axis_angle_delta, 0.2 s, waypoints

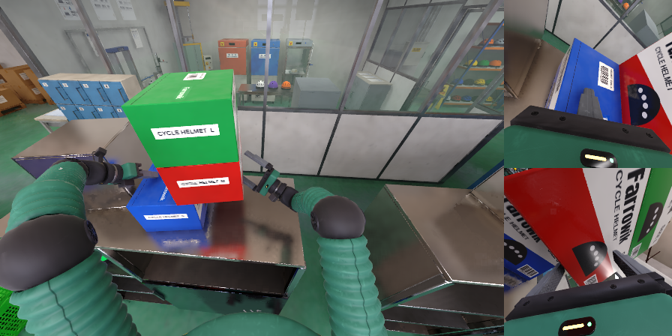R 641 37 1503, 48 82 31, 2 -37 93, 110. L 620 405 1468, 67 -30 -68, -1 -92 40, 0. Base. Head 0 41. Camera 118 -1 1947, 75 0 -66, 0 -100 0

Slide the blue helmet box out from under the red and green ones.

right position: 0.0 0.1 0.1; rotation: 0.99 -0.13 -0.03 0.3
left position: -0.1 3.3 -0.4; rotation: 0.11 0.01 0.99 4.5
base: 0.0 0.0 0.0
